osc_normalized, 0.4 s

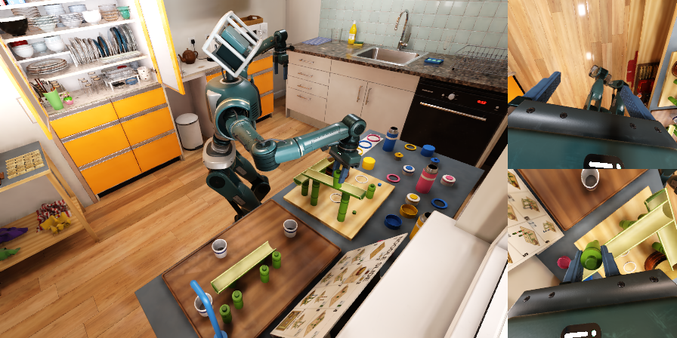R 424 -473 269, -12 -7 -99, -32 95 -3, 31. L 302 359 388, 1 0 -100, 34 -94 1, 110. Base. Camera 131 -1189 896, -2 79 -62, 100 -3 -6

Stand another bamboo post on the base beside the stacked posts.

[0.495, 0.149, 0.003, 0.004, 0.100, 0.423, 0.55, 0.000, 0.000, 0.000, 0.000, 0.000, 0.000, -1.00, 0.000, 0.000, 0.000]
